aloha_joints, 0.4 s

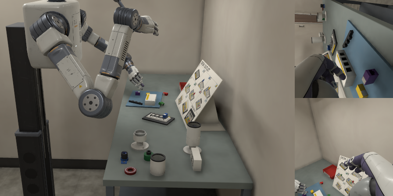R joints 38 29 -6 133 -96 82 -135, 405 -67 493, -20 75 -63, 84 46 28, 96, tips 15 -12 123, 21 106 124, 4 106 125, -13 107 122, -28 104 102. L joints -22 70 -7 73 147 -56 -170, 404 515 67, 71 -8 -70, 11 99 0, 29, tips 15 -17 125, 15 -77 126, 6 -44 74, -10 -40 66, -22 -39 60. Torso joints 917. Base. Camera 447 -1429 700, 0 94 -34, 100 1 2
[-0.392, 1.215, -0.131, 1.281, 2.569, -0.970, -2.973, 0.30, 0.015, -0.017, 0.125, 0.015, -0.077, 0.126, 0.006, -0.044, 0.074, -0.010, -0.040, 0.066, -0.022, -0.039, 0.060, 0.656, 0.510, -0.103, 2.313, -1.677, 1.430, -2.350, 1.00, 0.015, -0.012, 0.123, 0.021, 0.106, 0.124, 0.004, 0.106, 0.125, -0.013, 0.107, 0.122, -0.028, 0.104, 0.102, 0.917, 0.000, 0.000, 0.000]

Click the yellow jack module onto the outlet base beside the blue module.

[-0.249, 1.109, -0.162, 1.195, 2.415, -1.015, -2.911, 0.30, 0.015, -0.017, 0.125, 0.015, -0.077, 0.126, 0.006, -0.044, 0.074, -0.010, -0.040, 0.065, -0.021, -0.039, 0.060, 0.653, 0.510, -0.103, 2.314, -1.678, 1.429, -2.351, 1.00, 0.015, -0.012, 0.123, 0.021, 0.106, 0.124, 0.004, 0.106, 0.125, -0.013, 0.107, 0.122, -0.028, 0.104, 0.102, 0.918, 0.000, 0.000, 0.000]
